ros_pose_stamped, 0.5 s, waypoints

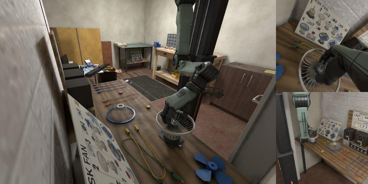R 340 456 911, 0 0 -100, 100 -4 0, 46, tips 20 24 149, 31 89 150, 8 88 150, -14 49 75. Camera 653 840 1301, -27 -85 -46, -96 29 3
pose: {position: {x: 0.3402, y: 0.4559, z: 0.9114}, orientation: {x: -0.720, y: -0.694, z: 0.000, w: 0.001}}
gripper: {position: 0.0458}
thumb: {thumb_x: 0.0198, thumb_y: 0.0236, thumb_z: 0.1487}
index: {index_x: 0.0307, index_y: 0.0888, index_z: 0.1503}
middle: {middle_x: 0.0082, middle_y: 0.0884, middle_z: 0.1503}
ring: {ring_x: -0.0136, ring_y: 0.0486, ring_z: 0.0748}

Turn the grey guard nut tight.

pose: {position: {x: 0.3404, y: 0.4536, z: 0.9108}, orientation: {x: -0.464, y: -0.886, z: 0.000, w: -0.001}}
gripper: {position: 0.0457}
thumb: {thumb_x: 0.0201, thumb_y: 0.0236, thumb_z: 0.1487}
index: {index_x: 0.0305, index_y: 0.0886, index_z: 0.1503}
middle: {middle_x: 0.0082, middle_y: 0.0885, middle_z: 0.1503}
ring: {ring_x: -0.0136, ring_y: 0.0482, ring_z: 0.0793}
